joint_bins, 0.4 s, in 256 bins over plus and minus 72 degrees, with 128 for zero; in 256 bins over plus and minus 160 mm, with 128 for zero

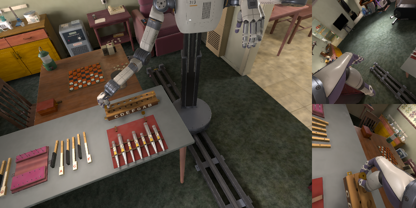R joints 20 25 23 62 -23 -87 84, 439 -647 914, 1 0 -100, -41 -91 0, 18, tips 16 31 123, 23 64 125, 7 65 125, -10 43 56, -22 42 51. L joints 105 30 -72 97 72 -98 63, 573 88 1416, 0 0 -100, -100 0 0, 96, tips 15 12 123, 21 -106 124, 4 -106 125, -13 -107 122, -28 -104 102. Torso joints 898. Base. Camera 1266 -224 1816, -67 -7 -74, 1 100 -10

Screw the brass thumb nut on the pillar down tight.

129 128 128 128 127 127 129 75 128 106 134 129 141 130 128 141 131 128 127 129 128 128 128 128 128 128 128 128 128 128 255 128 128 128 128 128 128 128 128 128 128 128 128 128 128 128 128 128 128 128
